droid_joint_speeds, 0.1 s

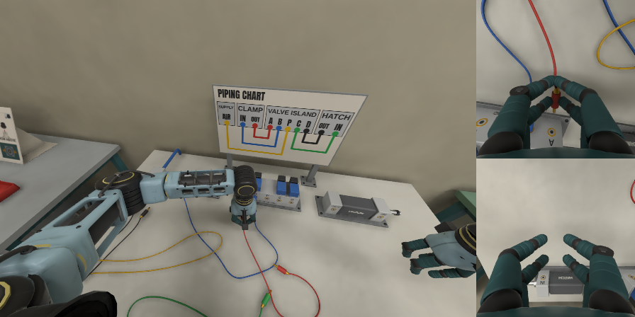R joints 86 102 -93 125 -93 84 113, 332 -420 158, 0 0 -100, 0 100 0, 22, tips 19 -19 131, 19 19 131, -19 19 131, -19 -19 131. L joints 63 27 -84 102 66 -89 -4, 411 50 61, -1 0 -100, -20 98 0, 0, tips 18 3 131, 19 -6 132, -19 -11 130, -19 11 130. Torso joints 774. Base. Head 11 43. Camera 134 14 630, 72 14 -68, 19 -98 0

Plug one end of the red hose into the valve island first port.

[0.00, 0.01, 0.00, 0.00, 0.00, 0.00, 0.00, 0.80, 0.000, 0.000, 0.000, 0.000, 0.000, 0.000, 0.000, 0.000, 0.000, 0.000, 0.000, 0.000, 0.04, -0.16, 0.05, -0.54, 0.06, 0.09, -0.45, 1.00, 0.000, 0.000, 0.000, 0.000, 0.000, 0.000, 0.000, 0.000, 0.000, 0.000, 0.000, 0.000, 0.000, 0.000, 0.000, 0.00, 0.00, 0.00]
